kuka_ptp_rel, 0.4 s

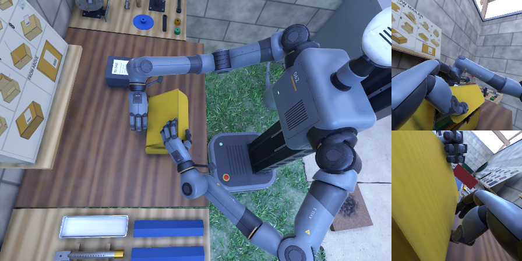R joints 46 18 -13 65 80 -82 -67, 653 -49 810, 3 35 -94, 4 94 35, 39, tips 17 19 123, 26 74 124, 6 75 124, -15 75 121. L joints 39 64 -69 107 23 32 87, 509 17 909, -21 -92 -34, -75 38 -54, 51, tips 18 -13 123, 27 -80 125, 6 -80 125, -16 -80 121. Torso joints 561. Base. Camera 601 321 1636, -19 -36 -91, -98 10 16

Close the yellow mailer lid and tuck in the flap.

R: PTP_REL {A1 -0.20, A2 0.04, A3 0.00, A4 0.38, A5 -0.03, A6 -0.02, A7 0.15}
R: GRIP(39.5)
R: SET_index({index_x 0.1, index_y 0.9, index_z 0.0})
L: PTP_REL {A1 0.04, A2 -3.53, A3 -0.40, A4 -5.20, A5 -0.76, A6 2.41, A7 -2.85}
L: GRIP(49.3)
L: SET_thumb({thumb_x -0.7, thumb_y -1.2, thumb_z 0.6})
